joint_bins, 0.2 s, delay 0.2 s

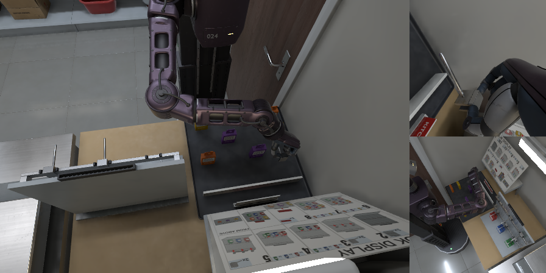R joints 73 16 -86 93 51 -48 -12, 530 123 1083, 50 -2 -87, 4 100 1, 11, tips 14 23 91, 15 55 91, 5 38 52, -8 36 47, -18 35 42. Torso joints 829. Base. Camera 752 -210 1768, -44 13 -89, 21 98 4

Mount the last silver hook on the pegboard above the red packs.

140 155 129 150 147 128 122 0 128 128 128 128 128 128 128 128 128 128 128 128 128 128 128 127 128 128 128
